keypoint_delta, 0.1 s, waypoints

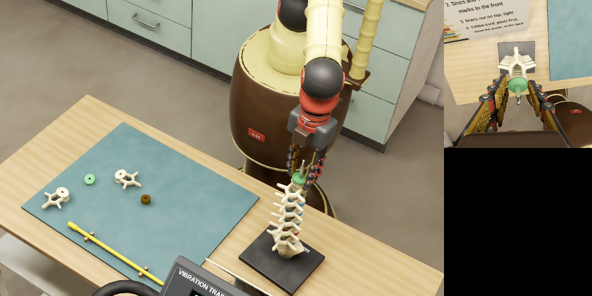R 235 1093 997, -1 100 1, -77 -2 64, 37. Base. Camera 1417, 4 72 70, 100 -5 0

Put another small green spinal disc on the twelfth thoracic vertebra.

R500508501511500490489500508 B501500500
